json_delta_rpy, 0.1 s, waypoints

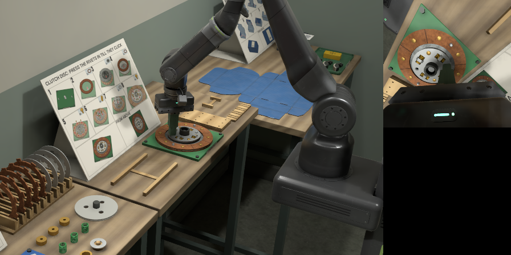R 526 35 40, 0 0 -100, 71 70 0, 0. Base. Camera -200 1625 939, 34 -82 -45, -91 -42 7

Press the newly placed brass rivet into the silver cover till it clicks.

{"arm": {"position": {"x": 2.2, "y": -13.3, "z": 26.2}, "rotation": {"roll": 0.0, "pitch": 0.2, "yaw": -0.1}}, "base": {"forward": 0.0, "left": -0.4, "turn_left": 0.0}}
